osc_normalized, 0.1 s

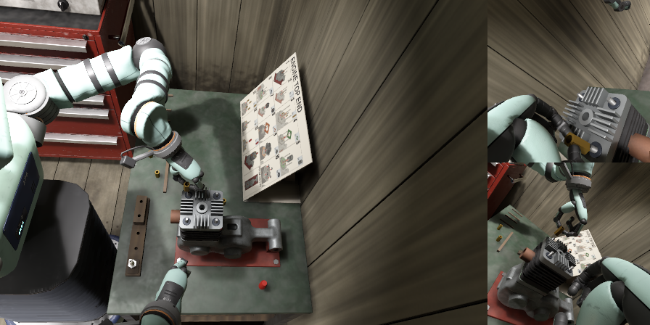R 476 -186 1081, 7 20 -98, 36 91 21, 14, tips 14 20 91, 14 58 92, 6 36 62. L 486 39 1067, 4 -1 -100, -90 43 -4, 4, tips 14 -26 90, 16 -47 92, 6 -38 53. Base. Camera 512 -332 1797, 12 51 -85, 99 -2 13

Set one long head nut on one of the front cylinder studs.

[-0.002, 0.002, 0.001, 0.000, 0.000, 0.000, 0.65, 0.000, 0.000, 0.000, 0.000, 0.000, 0.000, 0.000, 0.000, 0.000, -0.004, 0.001, 0.002, 0.000, 0.000, 0.000, 1.00, 0.000, 0.000, 0.000, 0.000, 0.000, 0.000, 0.000, 0.000, 0.000, 0.000, 0.000, 0.000]
